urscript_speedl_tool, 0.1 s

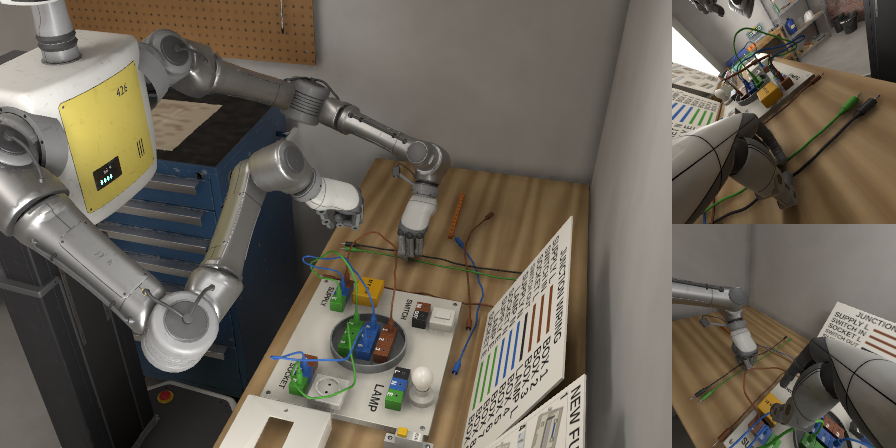R -12 756 1130, -1 93 36, 100 0 3, 14, tips 15 29 134, 16 72 136, 7 47 80, -11 43 71. L 147 973 1307, -1 100 0, 38 0 93, 4, tips 17 -35 122, 19 -64 123, 7 -46 79, -11 -43 71. Base. Camera 966, -2 56 83, 100 3 0

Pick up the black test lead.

speedl(in_tool([0.000, 0.000, 0.000, 0.00, 0.00, 0.00]), a=5) # right
rq_move(220) # right
set_thumb([0.000, 0.000, 0.000]) # right
set_index([0.000, 0.000, 0.000]) # right
set_middle([0.000, 0.000, 0.000]) # right
set_ring([0.000, 0.000, 0.000]) # right
speedl(in_tool([-0.001, 0.004, -0.052, 0.00, 0.00, 0.00]), a=5) # left
rq_move(230) # left
set_thumb([0.000, 0.000, 0.000]) # left
set_index([0.000, 0.000, 0.000]) # left
set_middle([0.000, 0.000, 0.000]) # left
set_ring([0.000, 0.000, 0.000]) # left
set_base([0.000, 0.000, 0.00])
